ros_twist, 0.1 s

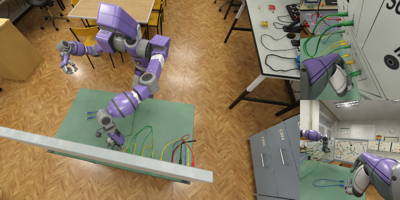R 376 -345 232, 22 62 -75, 88 20 42, 9, tips 18 30 106, 18 65 108, 6 43 74, -10 40 66. L 724 182 197, 56 -26 -79, 19 -88 42, 0, tips 17 -38 105, 19 -53 108, 6 -44 67, -10 -41 59. Base. Camera 765 467 1018, -43 -23 -87, -40 91 -4

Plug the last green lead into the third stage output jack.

right_twist: {linear: {x: 0.000, y: 0.000, z: 0.000}, angular: {x: 0.00, y: 0.00, z: 0.00}}
right_gripper: {position: 0.009}
right_thumb: {thumb_x: 0.000, thumb_y: 0.000, thumb_z: 0.000}
right_index: {index_x: 0.000, index_y: 0.000, index_z: 0.000}
right_middle: {middle_x: 0.000, middle_y: 0.000, middle_z: 0.000}
right_ring: {ring_x: 0.000, ring_y: 0.000, ring_z: 0.000}
left_twist: {linear: {x: 0.028, y: 0.003, z: 0.002}, angular: {x: 0.00, y: 0.00, z: 0.00}}
left_gripper: {position: 0.000}
left_thumb: {thumb_x: 0.000, thumb_y: 0.000, thumb_z: 0.000}
left_index: {index_x: 0.000, index_y: 0.000, index_z: 0.000}
left_middle: {middle_x: 0.000, middle_y: 0.000, middle_z: 0.000}
left_ring: {ring_x: 0.000, ring_y: 0.000, ring_z: 0.000}
cmd_vel: {linear: {x: 0.000, y: 0.000}, angular: {z: 0.00}}
